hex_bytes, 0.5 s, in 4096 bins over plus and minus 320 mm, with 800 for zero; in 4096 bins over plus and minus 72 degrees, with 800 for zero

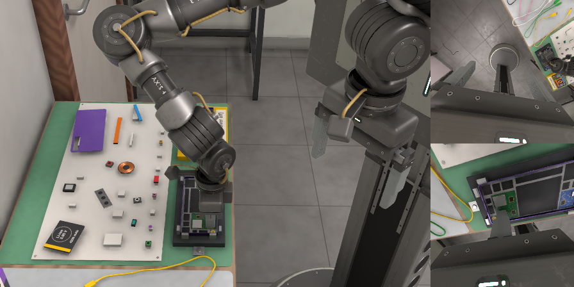R 1 927 773, -1 100 0, 0 0 100, 0. L 192 511 515, 0 100 0, -63 0 77, 110. Base. Camera 957, 1 67 74, 100 -1 0

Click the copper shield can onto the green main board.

8078047608047FC7FCC37800800800800800800000800800800
